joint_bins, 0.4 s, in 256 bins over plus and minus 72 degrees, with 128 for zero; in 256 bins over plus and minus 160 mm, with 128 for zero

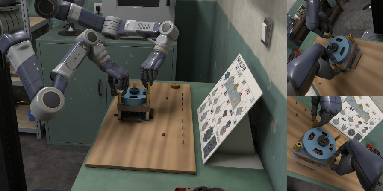R joints 27 41 -76 115 9 -103 62, 436 -58 128, 0 0 -100, 100 -8 0, 4, tips 14 33 124, 17 61 125, 7 44 64, -10 41 57, -21 41 52. L joints 12 71 -63 43 94 -98 -95, 542 57 127, 1 0 -100, 56 83 1, 4, tips 15 -33 124, 16 -60 125, 6 -44 65, -9 -41 57, -22 -40 52. Torso joints 645. Base. Camera 635 -1278 643, -8 92 -39, 100 9 2

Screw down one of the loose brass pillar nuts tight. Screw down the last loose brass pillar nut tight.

159 138 122 125 185 172 46 19 129 126 128 127 130 128 128 127 133 128 127 131 128 127 131 154 110 125 178 102 165 213 13 128 129 128 128 128 128 128 128 130 128 128 130 128 128 130 128 128 128 128
